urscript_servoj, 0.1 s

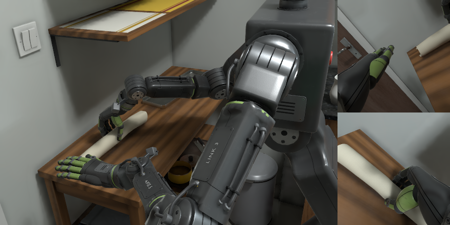R joints 40 5 -46 76 6 -74 44, 580 -30 45, 0 -1 -100, 100 0 0, 36, tips 17 22 125, 21 75 126, 4 73 126, -12 70 122, -27 68 109. L joints 15 56 -53 113 -26 -43 88, 488 239 55, 50 -7 -86, -86 3 -50, 30, tips 55 -104 74, 27 -143 97, 4 -153 102, -18 -145 98, -40 -123 85. Torso joints 457. Base. Camera -39 849 680, 37 -81 -46, -92 -39 -5
servoj([0.6966, 0.0956, -0.7995, 1.3260, 0.0998, -1.2979, 0.7606]) # right
rq_move(158) # right
set_thumb([0.017, 0.022, 0.125]) # right
set_index([0.021, 0.075, 0.126]) # right
set_middle([0.004, 0.073, 0.126]) # right
set_ring([-0.012, 0.070, 0.122]) # right
set_little([-0.027, 0.068, 0.109]) # right
servoj([0.2676, 0.9725, -0.9223, 1.9658, -0.4477, -0.7504, 1.5342]) # left
rq_move(177) # left
set_thumb([0.055, -0.104, 0.074]) # left
set_index([0.027, -0.143, 0.097]) # left
set_middle([0.004, -0.153, 0.102]) # left
set_ring([-0.018, -0.145, 0.098]) # left
set_little([-0.040, -0.123, 0.085]) # left
set_torso([0.457])
set_base([0.000, 0.000, 0.0000])

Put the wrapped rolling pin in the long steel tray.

servoj([0.7348, 0.1267, -0.7852, 1.4096, 0.1484, -1.3882, 0.7420]) # right
rq_move(199) # right
set_thumb([0.021, 0.070, 0.103]) # right
set_index([0.020, 0.045, 0.117]) # right
set_middle([0.005, 0.058, 0.121]) # right
set_ring([-0.012, 0.063, 0.120]) # right
set_little([-0.028, 0.067, 0.109]) # right
servoj([0.2659, 0.9725, -0.9220, 1.9654, -0.4499, -0.7501, 1.5354]) # left
rq_move(178) # left
set_ring([-0.018, -0.144, 0.099]) # left
set_base([0.000, 0.000, -0.0002])
